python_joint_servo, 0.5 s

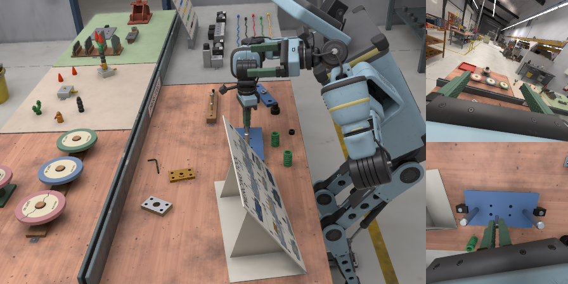R joints 119 0 -80 90 -92 99 75, 437 86 131, 3 2 -100, 26 -97 -1, 9. L joints 73 80 23 129 77 -76 -137, 412 411 512, 99 -11 -7, -10 -98 16, 110. Torso joints 373. Base. Camera 432 1586 1013, 8 -84 -54, -100 -5 -7
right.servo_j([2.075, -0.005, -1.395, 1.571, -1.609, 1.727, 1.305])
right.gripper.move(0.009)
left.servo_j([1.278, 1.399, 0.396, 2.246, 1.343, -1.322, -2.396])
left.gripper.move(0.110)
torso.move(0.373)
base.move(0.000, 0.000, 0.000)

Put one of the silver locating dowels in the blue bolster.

right.servo_j([2.016, -0.074, -1.460, 1.525, -1.643, 1.683, 1.326])
right.gripper.move(0.000)
left.servo_j([1.280, 1.400, 0.396, 2.244, 1.345, -1.321, -2.397])
